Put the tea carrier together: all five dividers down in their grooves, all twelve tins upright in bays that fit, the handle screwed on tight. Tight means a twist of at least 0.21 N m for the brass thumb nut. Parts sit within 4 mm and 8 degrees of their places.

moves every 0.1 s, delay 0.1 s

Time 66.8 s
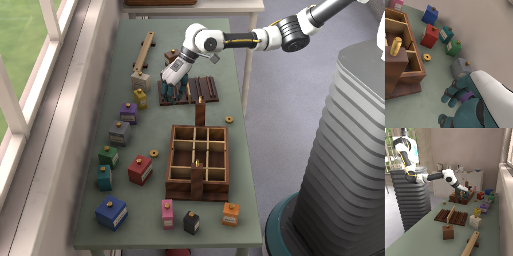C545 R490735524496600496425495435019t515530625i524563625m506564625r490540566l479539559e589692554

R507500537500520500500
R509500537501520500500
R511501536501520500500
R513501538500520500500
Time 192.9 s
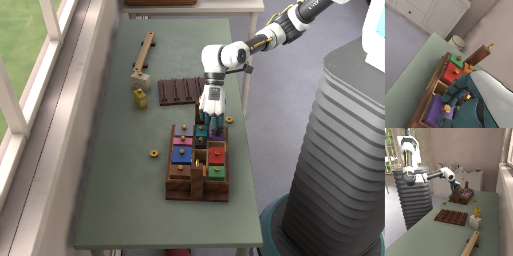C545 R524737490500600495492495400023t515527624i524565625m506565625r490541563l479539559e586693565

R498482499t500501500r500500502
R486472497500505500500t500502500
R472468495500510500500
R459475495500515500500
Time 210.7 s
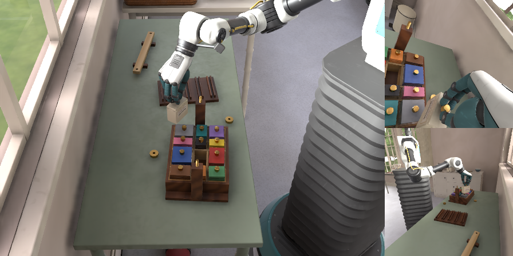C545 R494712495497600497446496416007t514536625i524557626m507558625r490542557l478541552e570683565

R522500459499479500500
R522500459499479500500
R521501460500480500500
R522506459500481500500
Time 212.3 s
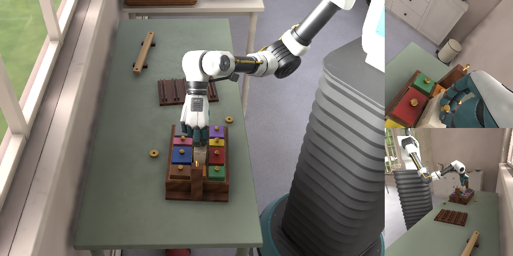C545 R511725464499600495495495400007t515536625i524557626m506557625r490542557l478541552e576699527

R502507500
R501507500
hold
hold
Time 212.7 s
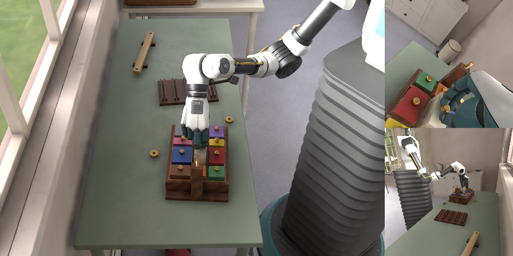C545 R511727464499600495495495400007t515536625i524557626m506557625r490542557l478541552e577700528

hold
R501507500
R501513500
R502518500
R501518499t500507498i499495498m500498499
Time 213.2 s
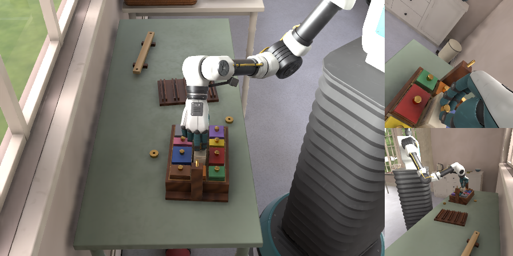C545 R511730464499600494495494400007t515536625i524557626m506557625r490542557l478541552e578700528

R501516499
R501513500
R501507500
hold
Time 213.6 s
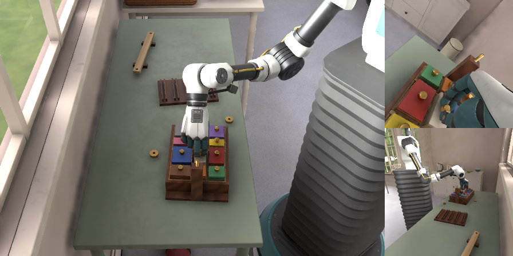C545 R511736464499600494495494400007t514536625i524557625m506558625r490542557l478541552e579701527

hold
Rt501505498i499496499m500498499
Rt500502500i500499500m500499500
Rt500499500i500501500m500501500
Rt500497500i500503500m500503500
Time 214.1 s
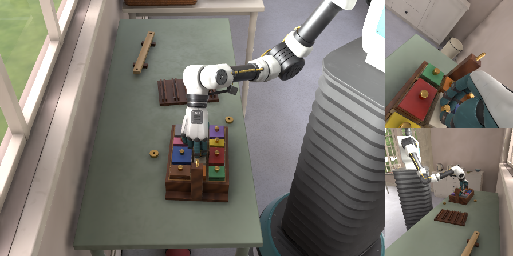C545 R511737464499600495495494400008t514535624i525558626m506558625r490542557l478541552e579701527

Rt500495500i500505500m500505500
Rt501493500i499507500m500508500r500498503l500499503
Ri499505500m500504501r500498504
Rr500497504
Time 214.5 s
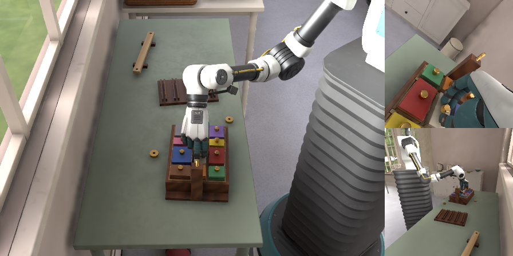C545 R511736464499600494495494400017t514531624i524563626m506563625r490542558l478541552e579701527

Rt500497500r500498503l501498503
Rt500498500m501500500r500500502l501498503
Rr500500502
Rr500500502l500500502
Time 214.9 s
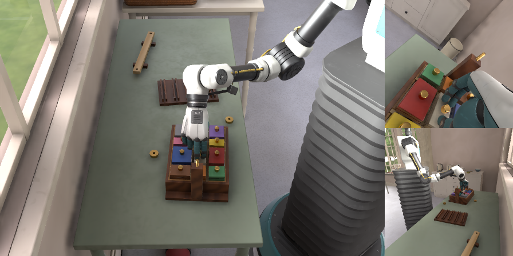C545 R511736464499600494495494400023t515528624i524565626m506565626r490539563l479538557e579701527

R501499500r500500502
R501492500t501500500
R500482500500502500500t500501500r500501501l500501501
R497470505501507500500r500501501
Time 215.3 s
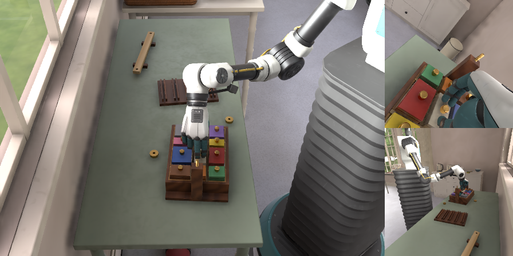C545 R511735464499600494495494400023t515527624i524565626m507565626r490539565l478538559e579701527

R493462512501513500500
R487465522500517500500t500501500
R482474531500519500500
R477485537500520500500
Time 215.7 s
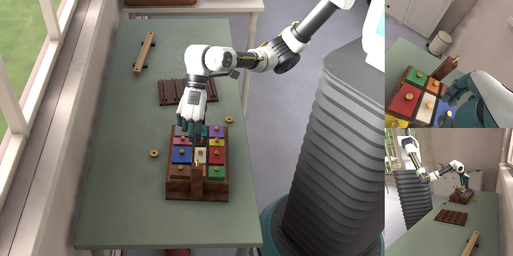C545 R507721470498600495478495403022t515528624i524565626m507565626r490540566l478539559e576699533

R476493538501519500500
R481504531501515500500
R486510521500510500500
R494510510500505500500
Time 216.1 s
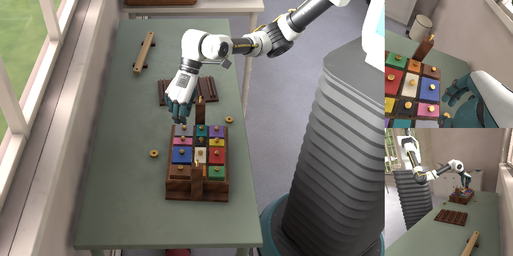C545 R498719484498600496456496411022t515529624i524565626m507565626r490540566l478539559e573694548

hold
hold
hold
B500498499
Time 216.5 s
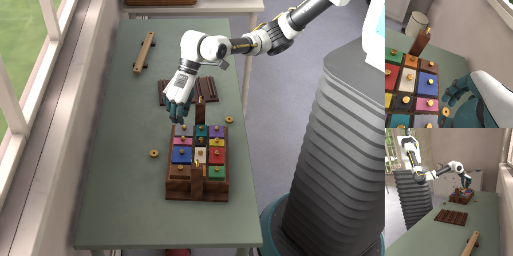C545 R497721485497600496453496412022t515529624i524565626m507565626r490540566l478539559e574693550

B499493496
R500501500 B498485492
B497477488
B497470484
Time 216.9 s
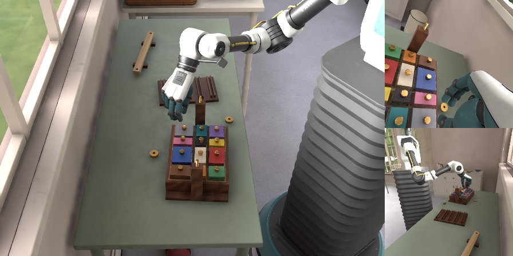C545 R495721490497600497452496412022t515529624i524565626m507565626r490540566l478539559e573693553

B496464481
B495459478
B494456476
B494453474
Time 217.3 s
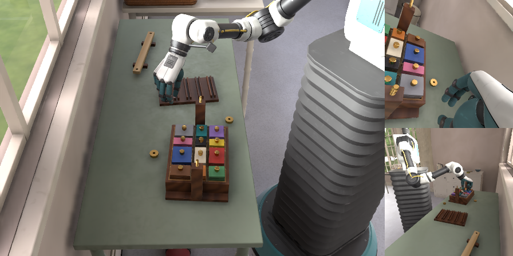C545 R487721513497600497447496415022t515529624i524565626m507565626r490540566l478539559e569693569

B494453475
B494453475
B494456476
B495460478
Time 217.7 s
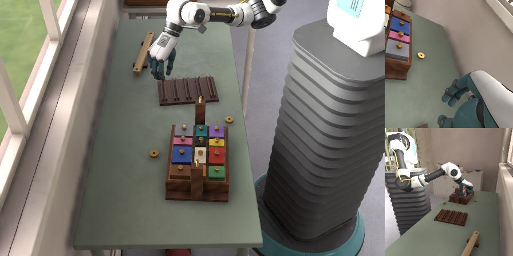C545 R480721542497600497441496419022t515529624i524565626m507565626r490540566l478539559e566693591

B496464481
B497470484
B497477487
B498486492
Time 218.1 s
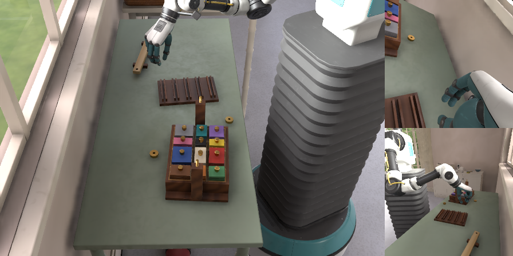C545 R476721563497600497437496423022t515529624i524565626m507565626r490540566l478539559e564693609

hold
hold
hold
hold
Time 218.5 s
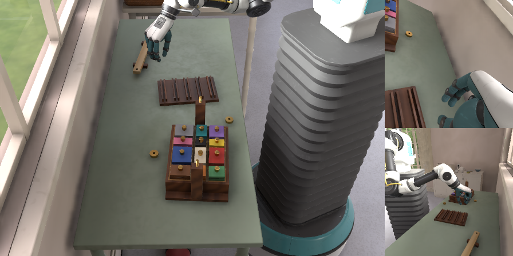C545 R476721566497600497436496423022t515529624i524565626m507565626r490540566l478539559e564694613

hold
hold
hold
hold
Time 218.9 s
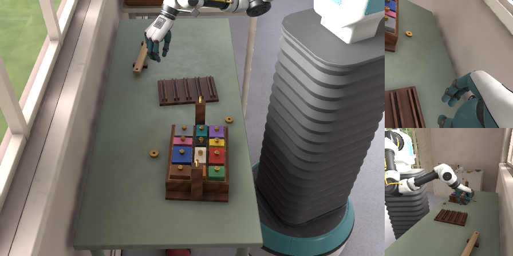C545 R476721566497600497436496423022t515529624i524565626m507565626r490540566l478539559e564693613

hold
R498494506500502500500t500495500i500504500m500504500
R494490516500504500500t500490500i500510500m500510500
R489491530500510500500t500490500
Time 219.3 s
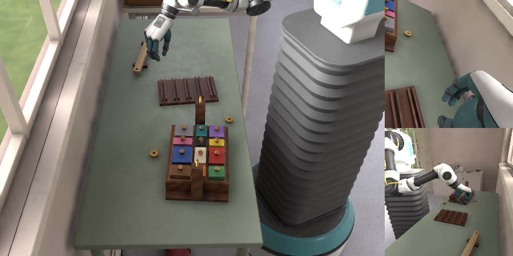C545 R475720568497600497435496424026t515526624i524567626m507567626r490540566l478539559e564693614

R486497538500516500500
R483500544501520500500
R483500543501520500500
R483500542500520500500
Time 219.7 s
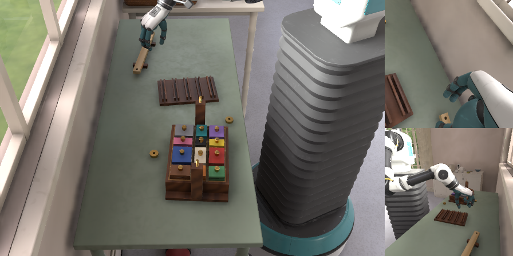C545 R469718583497600498420496440042t515518624i524575626m507575626r490540566l478539559e563686624

R484502542500520500500
R484505542500520500500
R484508541501520499500
R484512541501521499500
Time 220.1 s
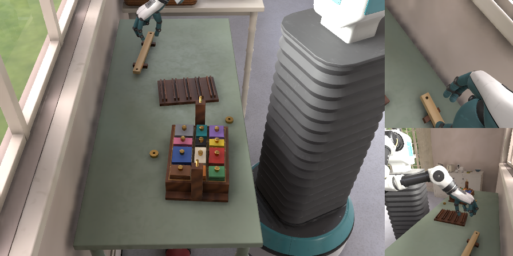C545 R462719600497600499407497463042t515518624i524575626m507575626r490540566l478539559e563680631

R485517538501521500500
R486524535500520500500
R488531531500520500500
R491538524501520500500
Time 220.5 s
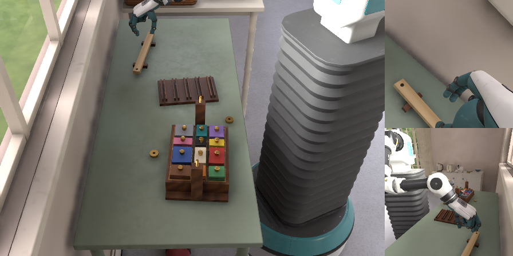C545 R456726615498600499401498490042t515518624i524575626m507575626r490540566l478539559e562681630

R494543516501519500500
R497541508501513500500
R498534503501507500500
R500520500501503501500
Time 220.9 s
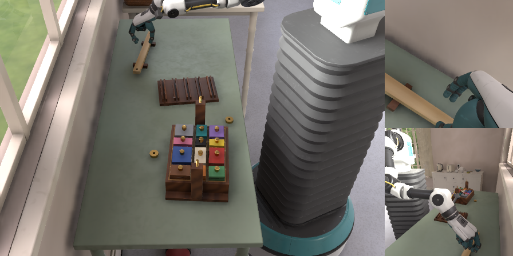C545 R454740621499600500401499511042t515518624i524575626m507575626r490540566l478539559e560687620

hold
hold
hold
R501510499
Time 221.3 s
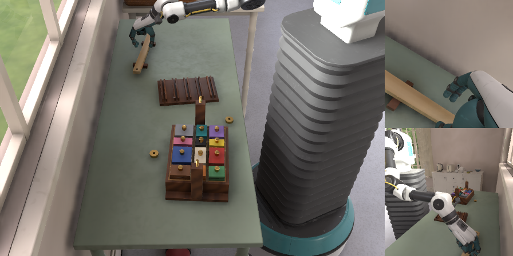C545 R454745621498600500401498514042t515518624i524575626m507575626r490540566l478539559e559689617

R501519499500500499500t500506500i500494500m500494500
R501522499
R501516499i500494500m500494500
R501510499t500504500i500494500m500494500
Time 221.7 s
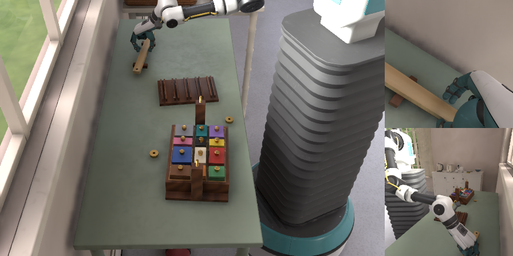C545 R454751621499600500401499514032t515523624i524570626m507570626r490540566l478539559e558689614

Rt500504500i500494500m500494500
R501500499t500504500i500493499m500494499
Rt500501500i500498499m500498499
Rt500506499i500497499m499497499r500500499
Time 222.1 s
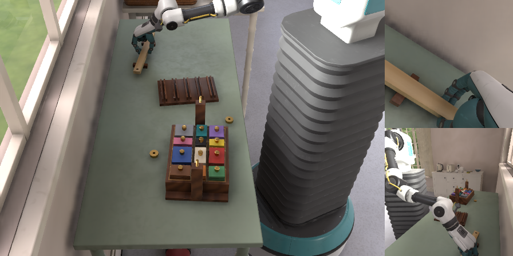C545 R454753621499600500401499514026t515524625i524564626m507565626r490540566l478539559e558690612

Rt501512497i499496499m499496498r500500497l501500497
Rt501515496i499494498m499494497
R501496500r500500497
R501489500i499492498m500493498r500500497l501501497
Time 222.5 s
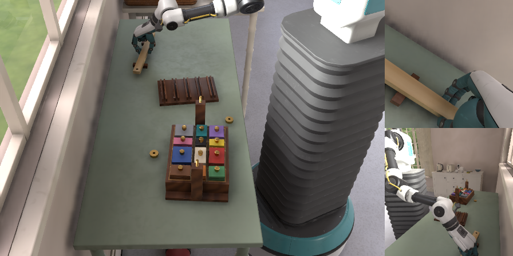C545 R454753621499600500401499514024t515526624i524565625m506565625r490540563l479539557e558690612

R501477499500501501500
R501466498500503501500r500500497
R502456496500506500500r500500497l500500498
R504452495500507500500
